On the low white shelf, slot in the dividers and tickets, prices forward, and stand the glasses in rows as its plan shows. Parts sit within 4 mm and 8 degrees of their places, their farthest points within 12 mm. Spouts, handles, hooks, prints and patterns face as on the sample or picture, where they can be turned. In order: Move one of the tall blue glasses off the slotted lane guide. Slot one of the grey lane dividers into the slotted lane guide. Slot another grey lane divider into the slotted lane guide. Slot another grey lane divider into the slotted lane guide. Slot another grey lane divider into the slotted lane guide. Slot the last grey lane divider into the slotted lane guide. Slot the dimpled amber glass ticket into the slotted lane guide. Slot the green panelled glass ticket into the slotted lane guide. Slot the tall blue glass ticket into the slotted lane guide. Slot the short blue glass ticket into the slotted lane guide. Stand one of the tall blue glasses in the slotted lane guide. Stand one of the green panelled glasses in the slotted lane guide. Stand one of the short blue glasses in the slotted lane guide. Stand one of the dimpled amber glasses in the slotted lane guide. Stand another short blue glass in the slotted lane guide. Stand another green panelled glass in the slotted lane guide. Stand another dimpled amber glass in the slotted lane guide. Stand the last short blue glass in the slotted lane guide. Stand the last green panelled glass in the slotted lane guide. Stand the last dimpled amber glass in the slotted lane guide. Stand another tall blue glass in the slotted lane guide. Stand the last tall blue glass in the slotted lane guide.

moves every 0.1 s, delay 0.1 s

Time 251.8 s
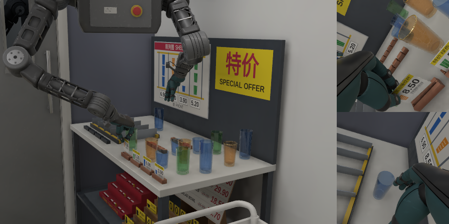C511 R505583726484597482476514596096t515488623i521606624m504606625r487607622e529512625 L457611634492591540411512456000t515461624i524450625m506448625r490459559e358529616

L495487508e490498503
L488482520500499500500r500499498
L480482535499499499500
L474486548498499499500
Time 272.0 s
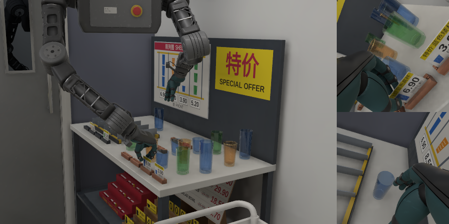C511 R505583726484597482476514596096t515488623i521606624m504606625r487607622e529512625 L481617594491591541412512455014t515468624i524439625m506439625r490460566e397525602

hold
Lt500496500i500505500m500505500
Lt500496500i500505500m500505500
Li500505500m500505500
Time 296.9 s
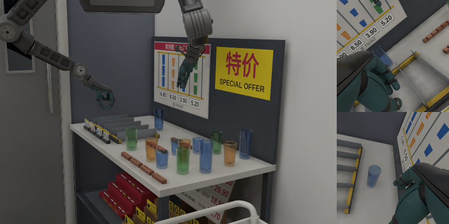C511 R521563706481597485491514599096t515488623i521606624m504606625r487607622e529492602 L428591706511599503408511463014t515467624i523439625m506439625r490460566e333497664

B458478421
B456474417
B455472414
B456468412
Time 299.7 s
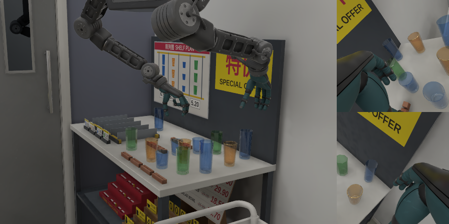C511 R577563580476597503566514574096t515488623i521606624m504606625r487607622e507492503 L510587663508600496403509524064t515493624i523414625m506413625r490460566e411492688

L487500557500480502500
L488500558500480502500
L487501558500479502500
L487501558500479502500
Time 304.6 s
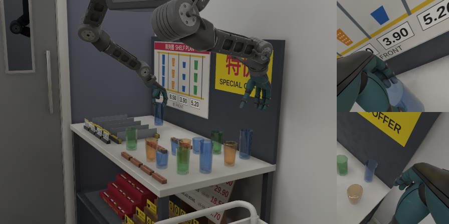C511 R577563580476597503566514574096t515488623i521606624m504606625r487607622e507492503 L490595747499600500430499429045t515484624i524424626m506423625r490458557e413496687

Lr500499499
L500499501
hold
hold
L500500500
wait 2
L495493503500498500500
L487486506500495500500
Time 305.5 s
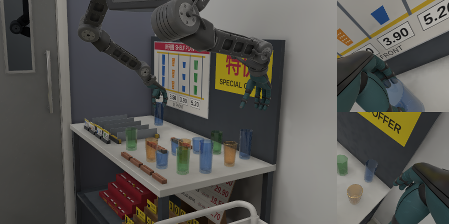C511 R577563580476597503566514574096t515488623i521606624m504606625r487607622e507492503 L490595747499600500430499429045t515484624i524424626m506423625r490457556e413496687

L473482513500489500500
L462484518500485500500
L455487521499482500500e480486496
L453489523500481500500e482486497
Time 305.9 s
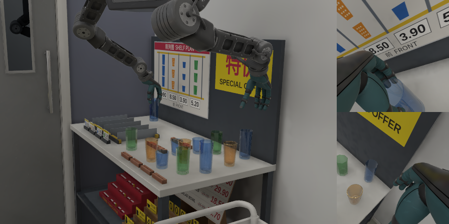C511 R577563580476597503566514574096t515488623i521606624m504606625r487607622e507492503 L481589752500600499439499420045t515484624i524424626m506423625r490457556e407492685

L453492523500481500500
L453494523500481500500
L453496523500481500500
L453498522500481500500
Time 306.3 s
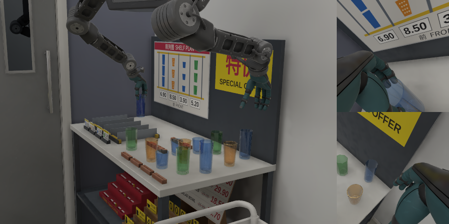C511 R577563580476597503566514574096t515488623i521606624m504606625r487607622e507492503 L462586760500600499462499408045t515484624i524424626m506423625r490457556e401487684

L454504521500482500500
L458511520500483500500
L468520516500486500500
L477526511500490500500
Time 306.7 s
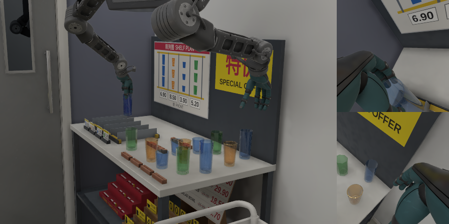C511 R577563580476597503566514574096t515488623i521606624m504606625r487607622e507492503 L444587769501600499486499401045t515484624i524424626m506423625r490457556e399488683

L487529506500495500500
L494526503
L499516501
hold
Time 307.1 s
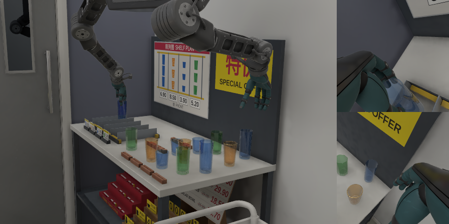C511 R577563580476597503566514574096t515488623i521606624m504606625r487607622e507492503 L438598772501600498495499400045t515484624i524424626m506423625r490457556e407495682

hold
hold
hold
L500503500
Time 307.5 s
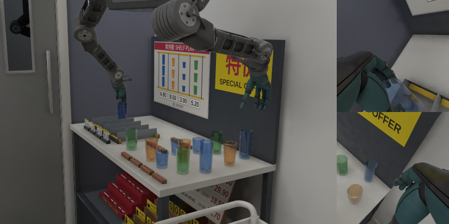C511 R577563580476597503566514574096t515488623i521606624m504606625r487607622e507492503 L438599772501600499495499400045t515484624i524424626m506423625r490457556e408496682

L501506500500499501500
L501507500
L501506500t501487499i499507499m500507499
L499504501t500496500i500502500m500502500
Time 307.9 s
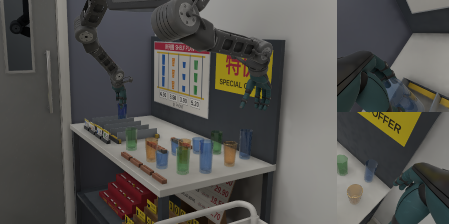C511 R577563580476597503566514574096t515488623i521606624m504606625r487607622e507492503 L438601772500600499496499400045t515484624i524424626m506423625r490457556e410497682

Lt500501500i500499500m500499500
Lt500503500i500496500m500497500
Lt500504500i500495500m500495500
Lt500507500i500492500m500492500r500502504
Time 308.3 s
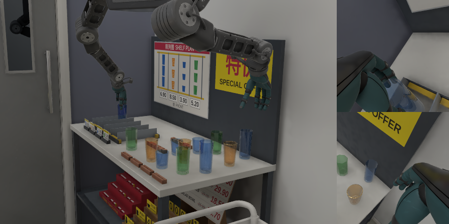C511 R577563580476597503566514574096t515488623i521606624m504606625r487607622e507492503 L438602772500600499496499400049t515486624i524422626m506422626r490457556e411498682

Lt500505500m500494500r500501505
Lt500502500i500497500m500497500r500501505
Lr500501506
Lr500501505
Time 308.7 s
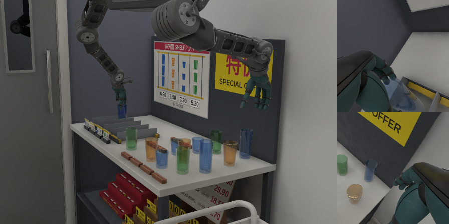C511 R577563580476597503566514574096t515488623i521606624m504606625r487607622e507492503 L438602772500600499496499400062t515492625i524415626m506415626r490458560e411498682

Lr500501504
hold
hold
L500489499
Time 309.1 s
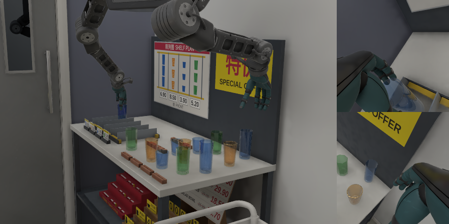C511 R577563580476597503566514574096t515488623i521606624m504606625r487607622e507492503 L438602772500600499496499400062t515491625i524415626m506415626r490460566e411498682

L501478496t500502500i500498500m500498500
L502472487
L505476475m500499500
L508482459e468483482
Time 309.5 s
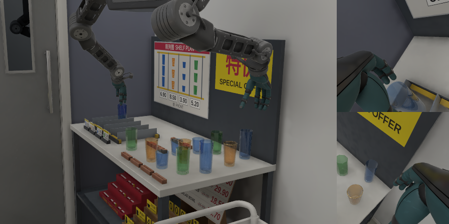C511 R577563580476597503566514574096t515488623i521606624m504606625r487607622e507492503 L439594769500600499496499400065t515493625i524413626m506413626r490460566e404494681

L510487449e470486477
L512492443500499500500e474491473
L513496442
L513499442
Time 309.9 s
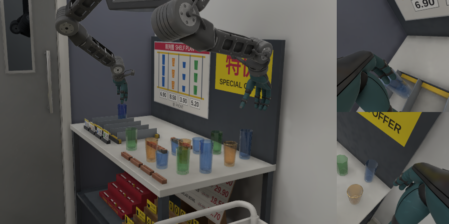C511 R577563580476597503566514574096t515488623i521606624m504606625r487607622e507492503 L443589749500600499497499400065t515493625i524413626m506413626r490460566e392489671

L512501443
L511503443
L512504443e492505466
L512504442500499500500e494505465
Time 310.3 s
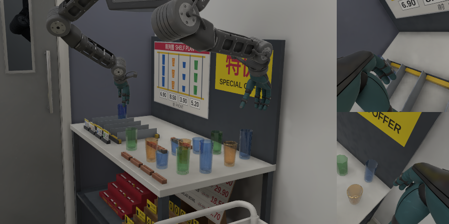C511 R577563580476597503566514574096t515488623i521606624m504606625r487607622e507492503 L448590726500600499497499400065t515493625i524413626m506413626r490460566e387490658

L512503442e496505465
L512503442e498505463
L512504442e499505463
L512504442e502505462
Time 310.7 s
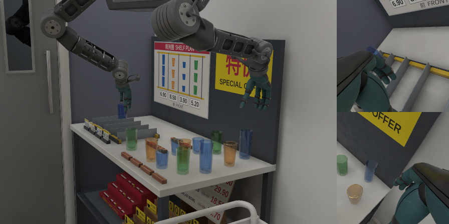C511 R577563580476597503566514574096t515488623i521606624m504606625r487607622e507492503 L453591703500600499498499400065t515493625i524413626m506413626r490460566e385492644

L512505442500499500500e503504462
L512505442e505503462
L512507443e507503463
L512509444e509502464
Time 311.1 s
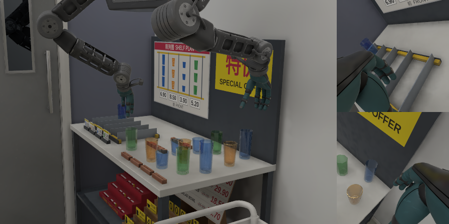C511 R577563580476597503566514574096t515488623i521606624m504606625r487607622e507492503 L458593680500600499499499400065t515493625i524413626m506413626r490460566e386493629

L511512447e511503467
L508514459e511504476
L505514474e509505485
L502509489e505504493
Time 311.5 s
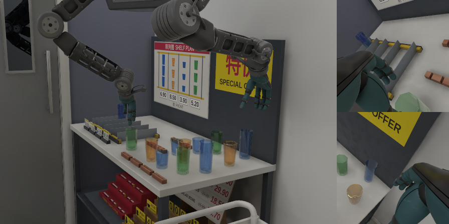C511 R577563580476597503566514574096t515488623i521606624m504606625r487607622e507492503 L462597661500600499499499400065t515493625i524413626m506413626r490460566e390494616

L501504496e502502498
hold
hold
hold
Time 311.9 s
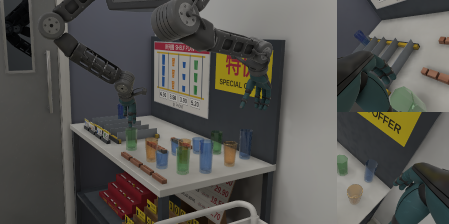C511 R577563580476597503566514574096t515488623i521606624m504606625r487607622e507492503 L462599659500600499499499400065t515493625i524413626m506413626r490460566e392495614

L500510500
L500519500500500499500
L501524500
L500521500
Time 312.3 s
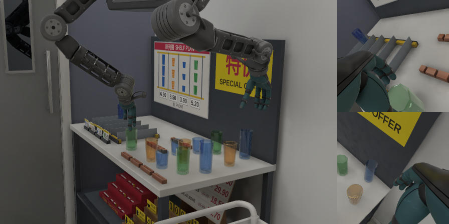C511 R577563580476597503566514574096t515488623i521606624m504606625r487607622e507492503 L462604659501600499499499400065t515493625i524413626m506413626r490460566e393497614

L500513500
hold
hold
L500500500t500495500i500503500m500505500
hold
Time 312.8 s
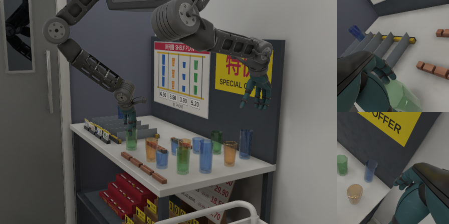C511 R577563580476597503566514574096t515488623i521606624m504606625r487607622e507492503 L462608659501600499499499400065t515493625i524413626m506413626r490460566e396500614

Li500504500m500505500
Lt500496500i500504500m500505500
Lt500496500i500504500m500505500
Lt500496500i500504500m500506500
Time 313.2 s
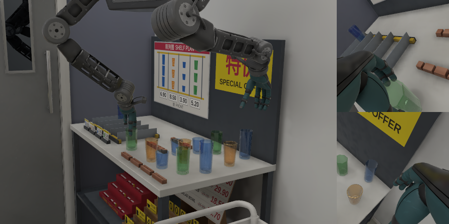C511 R577563580476597503566514574096t515488623i521606624m504606625r487607622e507492503 L462608659501600499499499400055t515488625i524417626m506419626r490460566e396500614

Lt500496500i500505500m500506500
Lt500501500i500505500m500500499
Li500506500
Lt500496499i500502499m500503499
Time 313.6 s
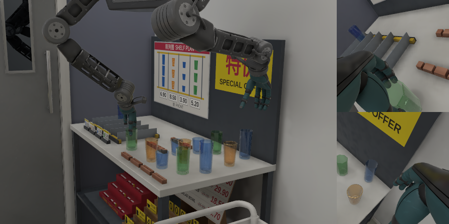C511 R577563580476597503566514574096t515488623i521606624m504606625r487607622e507492503 L462608659501600499499499400049t515487625i524423626m506423626r490460566e396500614

Lt501488499i499504499m500507499r500500498
Lt501481497i499506498m500510498r500500497
L500499500t501481497i499508499r500500497
L500492500t501481497m500510498r500500497
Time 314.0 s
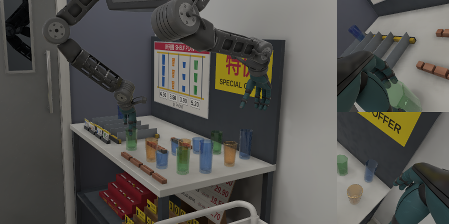C511 R577563580476597503566514574096t515488623i521606624m504606625r487607622e507492503 L462608659501600499499499400047t515486624i524424625m506424625r490460564e396500614

L500485500i499509499r500500497
L499481500r500500497e490491502
L500482500r500500497
L500488500
